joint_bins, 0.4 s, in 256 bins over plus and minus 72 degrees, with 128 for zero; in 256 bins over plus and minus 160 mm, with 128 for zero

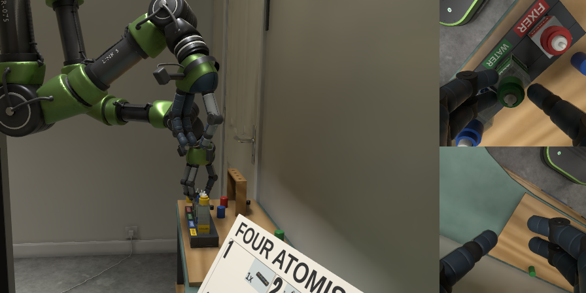R joints 11 -4 132 -27 -96 -147, 421 -340 1139, 0 0 -100, -57 82 0, 28, tips 0 -23 145, 12 22 146, -12 22 147. L joints -35 5 86 -38 -79 -104, 472 23 928, 0 -1 -100, 80 60 -1, 27, tips 0 22 145, 12 -22 147, -12 -21 146. Torso joints 815. Base. Camera 346 -1087 1251, 16 97 -16, 99 -15 3

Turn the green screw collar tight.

128 128 128 128 128 128 57 128 128 128 128 128 128 128 128 128 131 143 108 140 84 193 54 128 128 128 128 128 128 128 128 128 128 128 128 128
